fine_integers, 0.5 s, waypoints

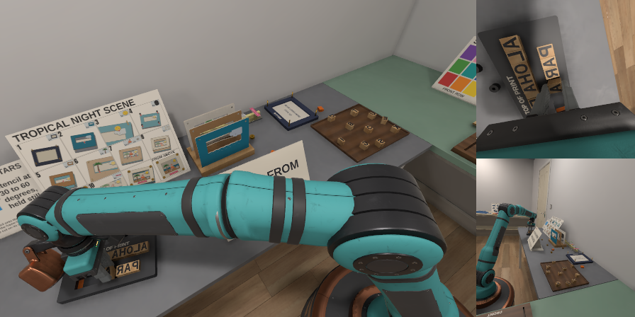R 617 616 42, -17 6 -98, -92 36 18, 24. Base. Camera 253 432 632, 57 -37 -73, -59 -80 -6
61671,61578,4204,17093,-25008,-2255,2403,0,0,0

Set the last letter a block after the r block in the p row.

61388,61206,3315,17608,-25777,-412,3,-4,1,-3
